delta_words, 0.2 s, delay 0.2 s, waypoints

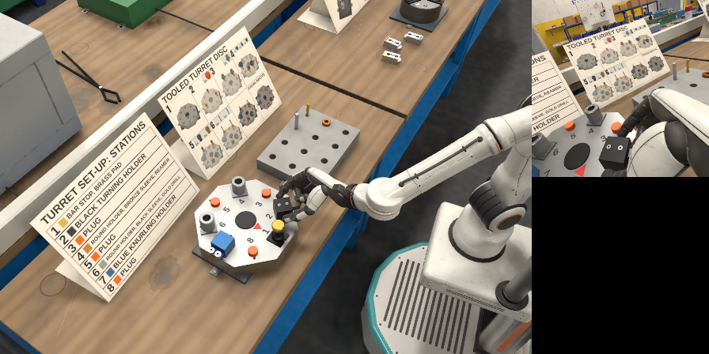R 47 1120 794, -75 65 -15, -19 1 98, 36, tips 21 27 177, 21 106 178, 9 62 105, -13 56 91, -31 57 83. Base. Camera 1223, 0 78 62, 100 1 0

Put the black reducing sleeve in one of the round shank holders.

R left 1 up 6 ccw 1t500500500i499501500m500500500r499501502l501499502 B500500500
